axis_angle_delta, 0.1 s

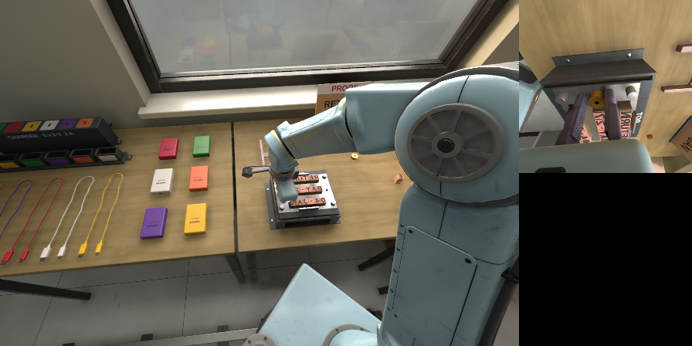R 285 383 86, 1 0 -100, 62 78 1, 27. Base. Camera -4 229 628, 45 35 -82, 62 -78 0

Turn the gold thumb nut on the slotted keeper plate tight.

position: -0.6 0.1 -0.1; rotation: 0.00 0.00 1.00 27.0
base: 0.0 0.0 0.0
